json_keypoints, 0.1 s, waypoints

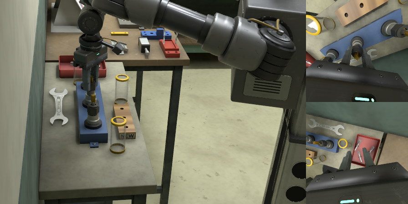R 651 -221 179, 30 30 -90, 71 -71 0, 34. L 552 57 108, 0 0 -100, 35 94 0, 29. Base. Camera 211 1352 786, 10 -87 -48, -99 -15 7
{"right": {"points": [615.1, -256.9, 287.4, 632.3, -201.8, 178.8, 670.4, -239.7, 178.9]}, "left": {"points": [551.9, 57.3, 227.7, 560.5, 80.5, 107.7, 543.1, 34.4, 107.6]}, "base": [0.0, 0.0, 0.000]}

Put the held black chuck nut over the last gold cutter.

{"right": {"points": [615.3, -257.0, 288.1, 632.6, -201.9, 179.6, 670.6, -239.8, 179.7]}, "left": {"points": [551.6, 60.0, 228.3, 554.8, 69.6, 108.3, 547.7, 50.9, 108.3]}, "base": [0.8, 0.0, 0.000]}
